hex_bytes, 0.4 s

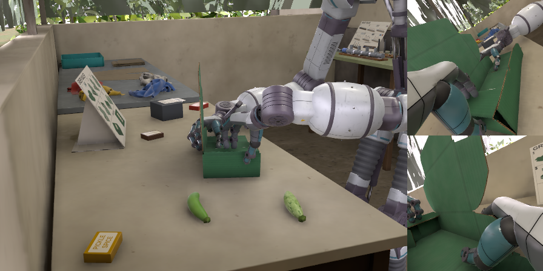R 7 486 1534, 10 54 -84, -86 -38 -35, 45, tips 33 31 152, 29 99 155, 6 93 155. L 94 420 1274, -19 94 28, 53 34 -77, 58, tips 21 -19 153, 30 -93 154, 7 -102 154. Base. Camera 1285, -1 28 96, 100 3 0

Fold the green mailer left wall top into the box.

8008008008008008009088008008008008008008008008007857BE82380E81C8479AD7F18688098017C780D7FE7E3804800800800
